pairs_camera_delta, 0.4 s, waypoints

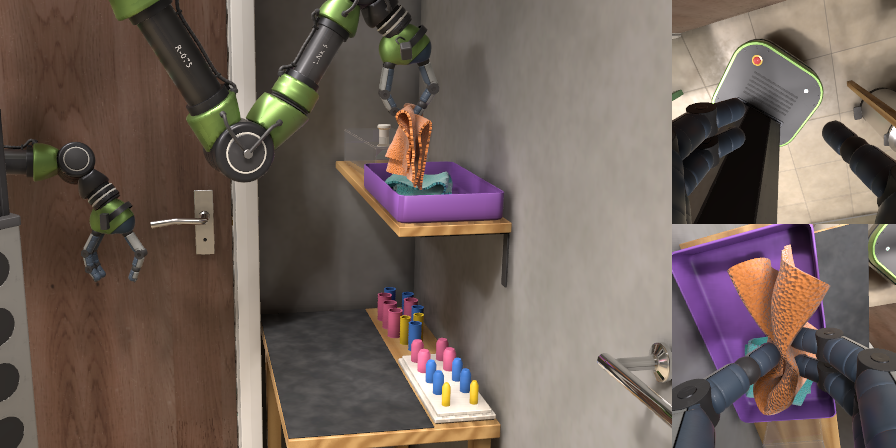R 130 -196 1537, 10 96 26, -99 10 -2, 6, tips 0 -11 144, 12 11 145, -12 12 145. L -447 100 1765, 0 97 24, 98 5 -18, 56, tips 0 37 145, 12 -36 147, -12 -36 146. Base. Camera 1480, 0 -97 -24

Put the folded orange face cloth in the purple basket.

R: position x=+21 y=+55 z=+11 rotation rx=-0.5 ry=-0.6 rz=+2.3 grip=-6 thumb thumb_x=+0 thumb_y=+10 thumb_z=-4 index index_x=+0 index_y=-7 index_z=-3 middle middle_x=+0 middle_y=-8 middle_z=-3 | L: position x=+0 y=+0 z=+0 index index_x=+0 index_y=-1 index_z=+0 middle middle_x=+0 middle_y=+0 middle_z=+0
